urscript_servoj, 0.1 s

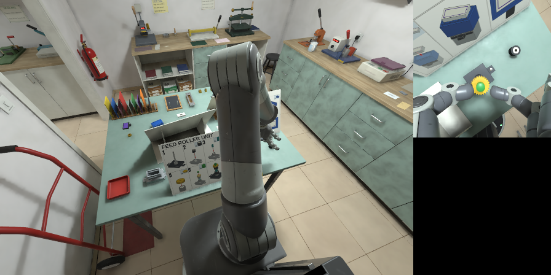R joints 3 34 -41 119 41 27 45, 473 -348 143, 18 -23 -96, -65 -76 5, 25, tips 0 -26 158, 30 118 163, 0 23 160, -30 118 163. Torso joints 860. Base. Head -20 50. Camera 13 130 865, 60 -22 -77, -34 -94 0
servoj([0.0552, 0.5900, -0.7214, 2.0856, 0.7115, 0.4769, 0.7818])
rq_move(212)
set_thumb([0.000, -0.026, 0.158])
set_index([0.030, 0.118, 0.163])
set_middle([0.000, 0.023, 0.160])
set_ring([-0.030, 0.118, 0.163])
set_torso([0.860])
set_base([0.000, 0.000, 0.0000])
set_head([-0.3492, 0.8713])

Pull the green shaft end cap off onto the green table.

servoj([0.0567, 0.5911, -0.7213, 2.0831, 0.7094, 0.4816, 0.7811])
set_thumb([0.000, -0.025, 0.158])
set_index([0.030, 0.121, 0.160])
set_ring([-0.030, 0.121, 0.160])
set_base([0.000, 0.000, -0.0003])
set_head([-0.3479, 0.8718])
